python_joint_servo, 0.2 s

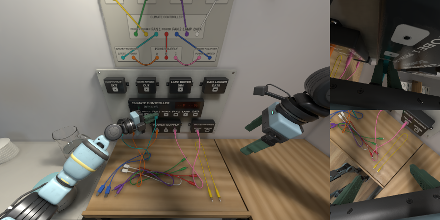R joints 106 68 -61 123 100 -90 3, 429 -271 305, 22 29 -93, 80 -60 0, 110. L joints 61 26 -37 92 89 -27 49, 639 51 235, 58 -82 -1, 2 0 100, 10. Torso joints 447. Base. Head 0 34. Camera 180 0 580, 83 0 -55, 0 -100 0
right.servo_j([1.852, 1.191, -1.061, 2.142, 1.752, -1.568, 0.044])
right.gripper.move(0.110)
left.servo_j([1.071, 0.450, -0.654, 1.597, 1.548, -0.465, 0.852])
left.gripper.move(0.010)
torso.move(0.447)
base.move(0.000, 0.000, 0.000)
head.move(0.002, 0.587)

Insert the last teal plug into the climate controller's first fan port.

right.servo_j([1.853, 1.192, -1.060, 2.146, 1.753, -1.568, 0.046])
left.servo_j([1.068, 0.455, -0.653, 1.605, 1.552, -0.470, 0.854])
left.gripper.move(0.006)
head.move(0.002, 0.586)
